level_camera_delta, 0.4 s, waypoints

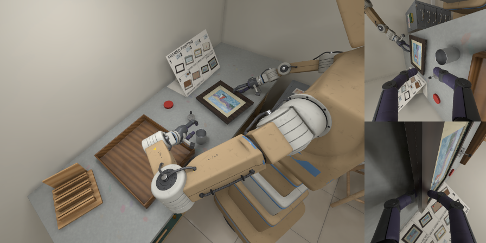R 290 828 884, -84 54 4, -51 -76 -40, 15, tips 0 -20 148, 0 12 143. L 7 701 505, 55 53 64, -35 85 -40, 33, tips 0 25 146, 0 -24 146. Base. Camera 872, -6 78 62, 100 7 0

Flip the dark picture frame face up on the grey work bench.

R502517501506500491488t500535480i500460476 L500500500500500500499t500499500 B500500500
